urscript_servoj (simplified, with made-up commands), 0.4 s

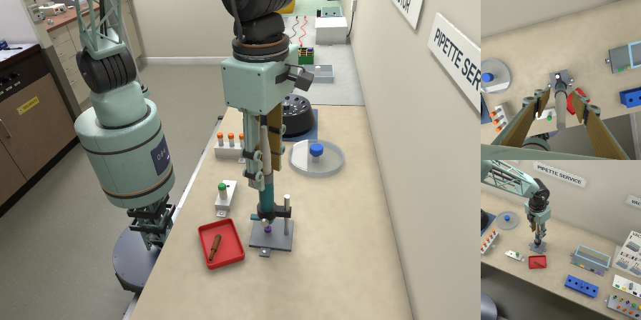R joints 34 25 108 0 46 168, 599 -392 209, 0 0 -100, -38 -93 0, 60. Torso joints 143. Base. Camera 678 -889 622, -20 77 -61, 98 19 -8
servoj([0.6020, 0.4426, 1.8891, -0.0034, 0.8095, 2.9284])
rq_move(168)
set_torso([0.143])
set_base([0.000, 0.000, 0.0000])

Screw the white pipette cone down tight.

servoj([0.6020, 0.4099, 1.8530, -0.0033, 0.8784, 2.9289])
